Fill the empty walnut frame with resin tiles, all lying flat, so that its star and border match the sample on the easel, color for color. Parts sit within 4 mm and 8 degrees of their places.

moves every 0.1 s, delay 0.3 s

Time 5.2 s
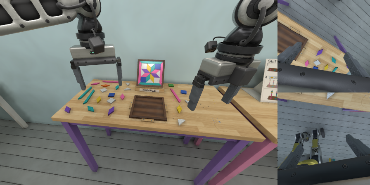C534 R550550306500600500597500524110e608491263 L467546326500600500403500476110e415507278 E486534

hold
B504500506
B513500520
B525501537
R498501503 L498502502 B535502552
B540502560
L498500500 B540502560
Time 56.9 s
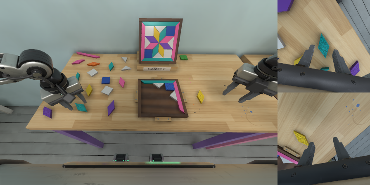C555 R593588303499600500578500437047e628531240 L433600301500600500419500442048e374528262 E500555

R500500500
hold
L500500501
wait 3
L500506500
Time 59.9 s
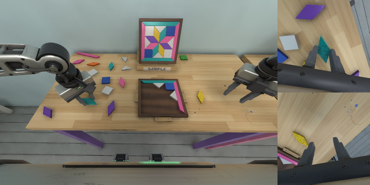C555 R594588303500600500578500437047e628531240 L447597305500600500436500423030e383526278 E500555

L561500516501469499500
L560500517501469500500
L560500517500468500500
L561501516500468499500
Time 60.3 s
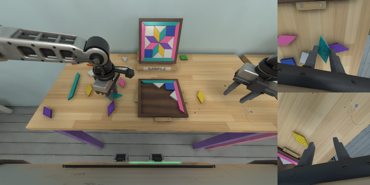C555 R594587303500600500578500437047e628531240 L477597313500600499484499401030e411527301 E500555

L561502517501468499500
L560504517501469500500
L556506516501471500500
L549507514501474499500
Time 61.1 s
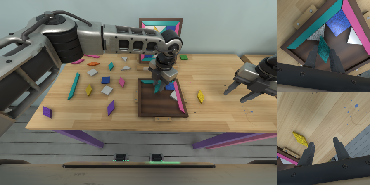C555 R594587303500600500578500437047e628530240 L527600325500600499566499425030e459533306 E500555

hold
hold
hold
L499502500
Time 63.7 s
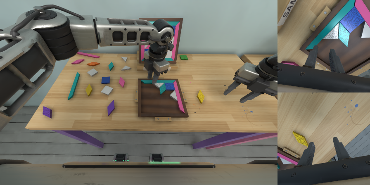C555 R594587303500600500578500437047e628530240 L508595335494600497537500407000e446530308 E500555

L439500524499534507500
L440500525501533506500
L441499526502533506500
L441499526502534506500
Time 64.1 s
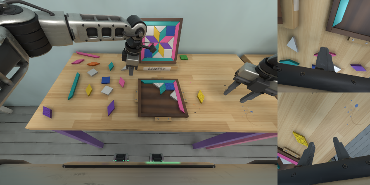C555 R594587303500600500578500437047e628530240 L482595346484599502487500401000e431527307 E500555

L442499526503534506500e465492487
L442500526504534505500
L442500526505534505500
L442500526505533504500
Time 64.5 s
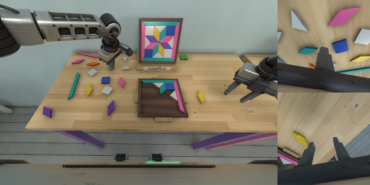C555 R594587303500600500578500437047e628530240 L456595357479597515441500420000e414525302 E500555

L444503526505533503500
L445506525506533503500
L448508524506531502500
L455509521505528501500
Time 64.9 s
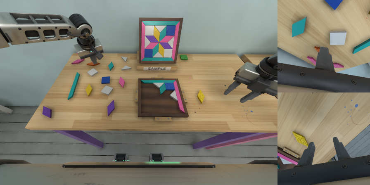C555 R594587303500600500578500437047e628530240 L431595369486594531409500459000e399525294 E500555

L470507514504519501500
L484503507503510501500
L494501503
L498500501500501500500
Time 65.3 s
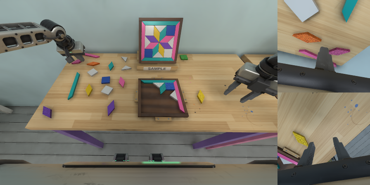C555 R594587303500600500578500437047e628530240 L412598377499591541400500497000e392530288 E500555

hold
hold
hold
hold
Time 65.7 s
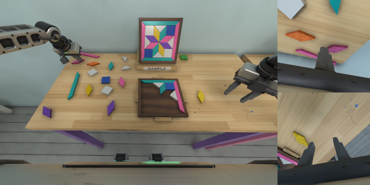C555 R594587303500600500578500437047e628530240 L410599378500591542400500500000e391531287 E500555

L501500500
L502500500
hold
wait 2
B505500500
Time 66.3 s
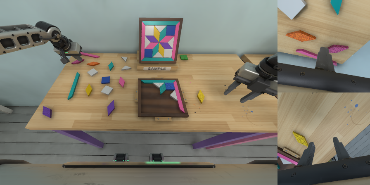C555 R594587303500600500578500437047e628530240 L410599378500591542400500500000e392531288 E500555

B517500500
B532500500
B543500499
B546500499
B538500499
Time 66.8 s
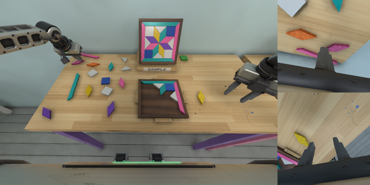C555 R594587303500600500578500437047e628530243 L410598378500590543400500500000e391531291 E500555

B523500500
hold
hold
hold
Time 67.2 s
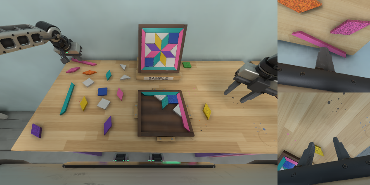C555 R594587303500600499578500437047e628530240 L410599378500591542400500500000e392531288 E500555

hold
hold
hold
L499504503
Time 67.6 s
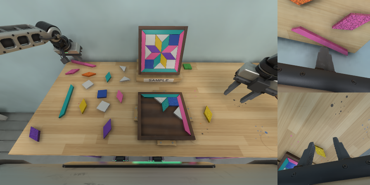C555 R594587303500600500578500437047e628530240 L410599378500591542400500500000e392531288 E500555

L498508506
L499510506
L499509505
L499507502
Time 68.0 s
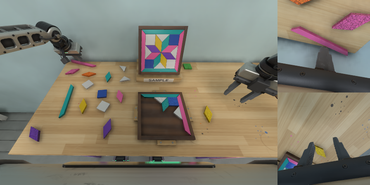C555 R594587303500600500578500437047e628530240 L410600379500591542400500500000e393532289 E500555

L500506500
L500504500
L501502500
L502502499
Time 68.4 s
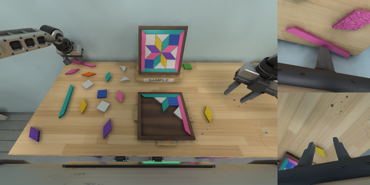C555 R594587303500600500578500437047e628530240 L410603381500591542400500500000e394534290 E500555

L503502497
L506502494
L510502491
L512502490
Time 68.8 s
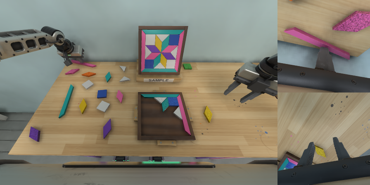C555 R594587303500600500578500437047e628530240 L410604381500590543400500500000e394534290 E500555

L511502489
L511502489
L511502489
L512502489
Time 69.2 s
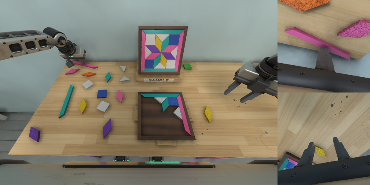C555 R594587303500600500578500437047e628530240 L414604377500590543400500500000e392533288 E500555

L511502490
L508502492
L504502495
L502502497
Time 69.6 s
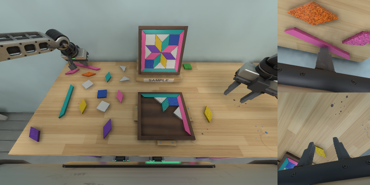C555 R594587303500600500578500437047e628530240 L419604373500590543400500500000e390532287 E500555

L501501498
L500497499
L500491500
L500488500
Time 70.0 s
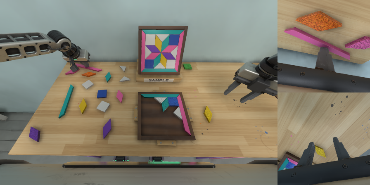C555 R594587303500600500578500437047e628530240 L421604371500590543400500500000e390532286 E500555

L500490500500499500533
L499491500498493500500
L499491499494484499500
L498494498490471498500
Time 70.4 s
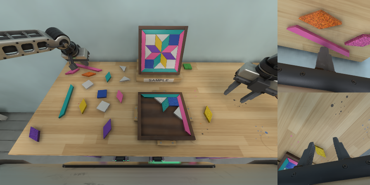C555 R594587303500600500578500437047e628530240 L421600371500591542400500500000e389530286 E500555

L498497497486459496500
L499500497485452492500
L500501496486451490500
L501501496489454489500
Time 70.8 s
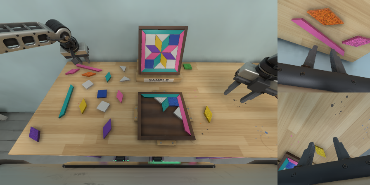C555 R594587303500600500578500437047e628530240 L420597370490595530405501468033e396528292 E500555

L503501498492459488500
L502501499495472491500
L501500500498485496500
L501500500499494499500
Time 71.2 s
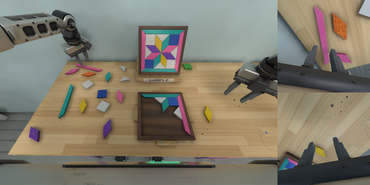C555 R594587303500600500578500437047e628530240 L420597368494600504450501413033e405531298 E500555

hold
hold
hold
hold
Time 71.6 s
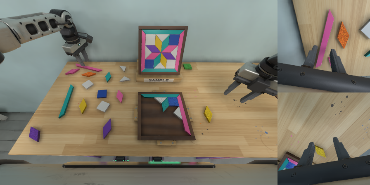C555 R594587303500600500578500437047e628530240 L421597368500600500470500405033e407532299 E500555

L499500500
hold
L499500499
Le499497500
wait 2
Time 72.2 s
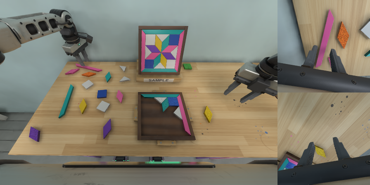C555 R594587303500600500578500437047e628530240 L421597368500600500469500405033e406532298 E500555

L500507501
L500515501
L501518501
L501516500
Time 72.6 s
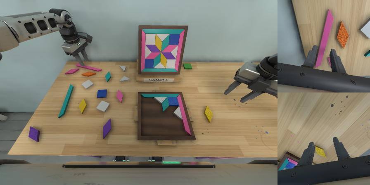C555 R594587303500600500578500437047e628530240 L421597368500600500469500405033e407531299 E500555

L500510500
L500505500
L500502500
hold
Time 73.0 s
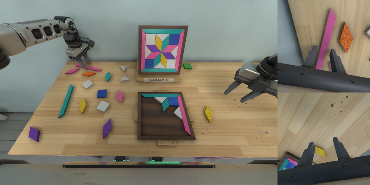C555 R594587303500600500578500437047e628530240 L421604368500600500469500405033e408534299 E500555

L500500500500500499467
hold
hold
hold
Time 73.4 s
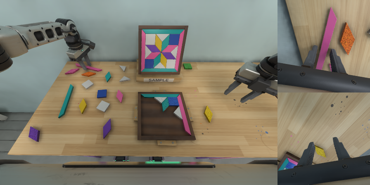C555 R594587303500600500578500437047e628530240 L421605368500600500469500405033e408535299 E500555

hold
hold
hold
hold
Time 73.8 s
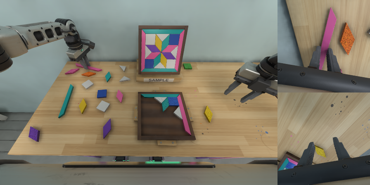C555 R594587303500600500578500437047e628530240 L421605368501600500469500405017e408535299 E500555

L500493500
L501486499500499501500
L507481493500495501500
L516481485500490500500
L530486474500481500500
L542493463500472500500
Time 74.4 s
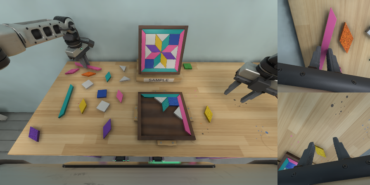C555 R594587303500600500578500437047e628530240 L421601368500600500471500404017e406532298 E500555

L549497456500468501500
L552499453499466500500e496491497
L553500453499466500500e502492501
L553501453499466500500e509494506
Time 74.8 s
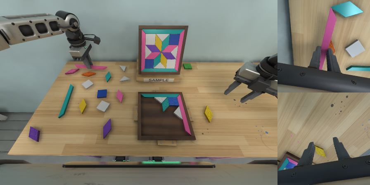C555 R594587303500600500578500437047e628530240 L433596357499600501497501400017e400528295 E500555

L553501453499465500500
L552500453499465500500
L553500453499465500500
L553501453499465500500
